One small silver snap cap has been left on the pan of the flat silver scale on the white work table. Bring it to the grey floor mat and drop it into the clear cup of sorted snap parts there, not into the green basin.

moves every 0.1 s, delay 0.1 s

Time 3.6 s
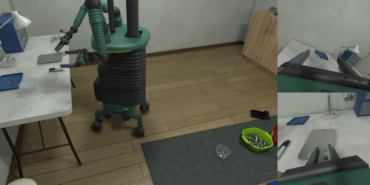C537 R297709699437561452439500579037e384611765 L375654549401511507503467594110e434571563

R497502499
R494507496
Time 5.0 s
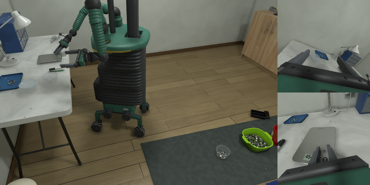C537 R294716697436560452439500579027e381619762 L375654549401511507503467594110e434571563

hold
R501500501500500499497
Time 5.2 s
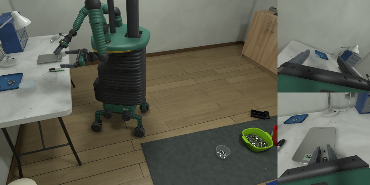C537 R294716697436560452439500579024e381619762 L375654549401511507503467594110e434571563

hold
R502500500500500500497
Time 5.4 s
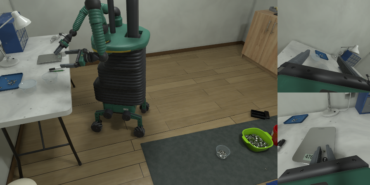C537 R294716697437560452439500579021e381619762 L375654549401511507503467594110e434571563

hold
R501500501500500500497
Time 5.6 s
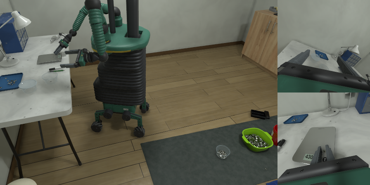C537 R294716697436560452439500579018e381619762 L375654549401511507503467594110e434571563

R501500501
R501500501500500499497
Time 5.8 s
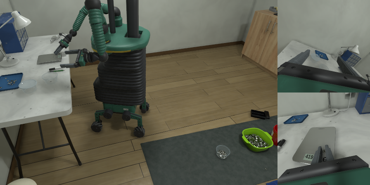C537 R294716697436560452439500579015e381619762 L375654549401511507503467594110e434571563

hold
R501497501
